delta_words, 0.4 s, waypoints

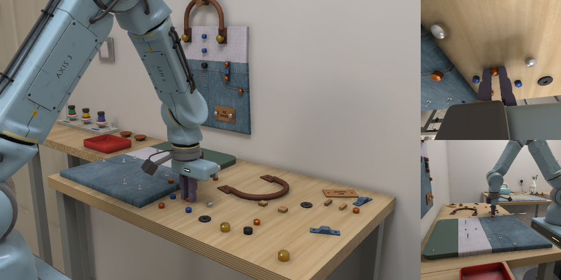R -56 379 896, 0 100 0, 76 0 -65, 12. Camera 393, 0 27 96, 100 1 0

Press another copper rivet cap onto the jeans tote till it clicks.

R left 12 up 38 away 11 close 12
